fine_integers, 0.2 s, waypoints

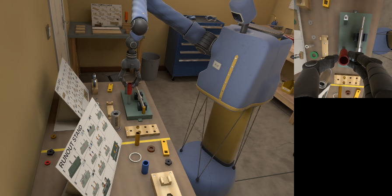R 676 -281 183, 2 -1 -100, -92 39 -2, 22, tips 0 -23 176, 15 22 178, -15 22 178. Base. Camera 1328 717 845, -53 -66 -53, -81 58 8
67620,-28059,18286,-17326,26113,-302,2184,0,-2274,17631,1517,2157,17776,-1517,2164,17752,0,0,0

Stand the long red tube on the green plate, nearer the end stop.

67584,-28089,17354,-17315,26107,-296,732,0,-1654,17422,1517,1638,17647,-1517,1622,17576,3,1,-1
